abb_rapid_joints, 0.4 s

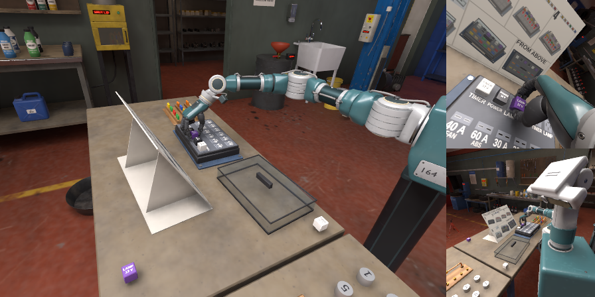R joints 89 105 -92 63 108 -53 -27, 327 -751 68, 1 1 -100, 94 -35 1, 23, tips 15 26 124, 24 63 126, 6 64 125, -10 42 56, -22 42 51. Torso joints 633. Base. Camera 873 -64 545, -62 -58 -53, -71 71 5
MoveAbsJ [89.1,104.5,-91.5,63.2,107.6,-53.3,-26.7], vmax, fine, tool0;
g_MoveTo 23.0;
Set_thumb [14.9,25.5,124.3];
Set_index [23.8,63.0,125.9];
Set_middle [6.3,64.1,125.0];
Set_ring [-9.9,41.9,56.2];
Set_little [-21.8,41.6,51.0];
Set_torso [632.9];
Set_base [0.0,0.0,0.0];

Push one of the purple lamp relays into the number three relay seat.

MoveAbsJ [89.0,104.1,-95.0,62.5,110.2,-50.7,-28.3], vmax, fine, tool0;
g_MoveTo 7.1;
Set_thumb [20.0,60.1,111.3];
Set_index [20.8,43.3,118.9];
Set_middle [5.4,48.9,119.1];
Set_ring [-10.0,42.5,56.2];
Set_little [-21.1,40.8,51.6];
Set_base [0.0,-0.1,0.0];
